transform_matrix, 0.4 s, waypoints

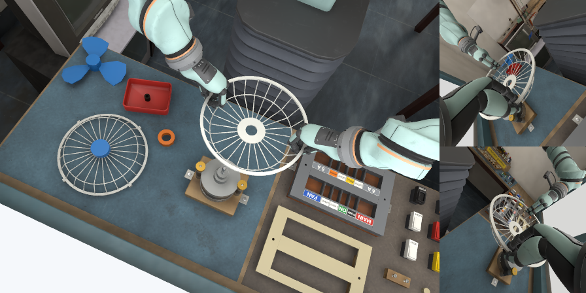R 406 -102 217, 0 0 -100, 13 99 0, 0, tips 13 35 104, 20 42 105, 5 44 103. L 432 110 219, -1 1 -100, 13 99 1, 0, tips 12 -37 104, 19 -43 105, 5 -43 104. Base. Camera 714 -15 756, -38 -5 -93, -38 92 11
right matrix: -0.992 0.127 -0.004 0.406 0.127 0.992 0.001 -0.102 0.004 0.000 -1.000 0.217; gripper: 0.000; thumb: 0.013 0.035 0.104; index: 0.020 0.042 0.105; middle: 0.005 0.044 0.103
left matrix: -0.992 0.129 -0.008 0.432 0.129 0.992 0.006 0.110 0.008 0.005 -1.000 0.219; gripper: 0.000; thumb: 0.012 -0.037 0.104; index: 0.019 -0.043 0.105; middle: 0.005 -0.043 0.104
base: 0.000 0.000 0.000

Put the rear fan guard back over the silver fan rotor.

right matrix: -0.992 0.129 -0.001 0.496 0.129 0.992 0.000 -0.122 0.001 0.000 -1.000 0.211; gripper: 0.001; thumb: 0.015 0.047 0.100; index: 0.018 0.036 0.103; middle: 0.005 0.042 0.103
left matrix: -0.992 0.127 -0.003 0.521 0.127 0.992 0.007 0.089 0.004 0.007 -1.000 0.212; thumb: 0.012 -0.049 0.099; index: 0.018 -0.038 0.103; middle: 0.005 -0.038 0.102
